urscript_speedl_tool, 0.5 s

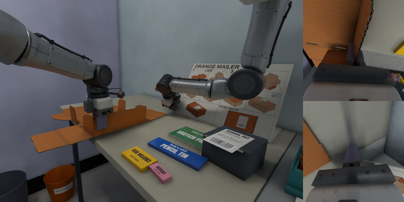R 123 231 815, 31 81 50, 62 -57 54, 0. L -177 211 514, 0 100 2, 69 2 -72, 3. Base. Camera 260, 0 23 97, 100 -1 0

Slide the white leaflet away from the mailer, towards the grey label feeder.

speedl(in_tool([-0.010, -0.014, -0.040, 0.00, 0.00, 0.00]), a=5) # right
rq_move(255) # right
speedl(in_tool([0.000, 0.000, 0.000, 0.00, 0.00, 0.00]), a=5) # left
rq_move(255) # left
set_base([0.000, 0.000, 0.000])
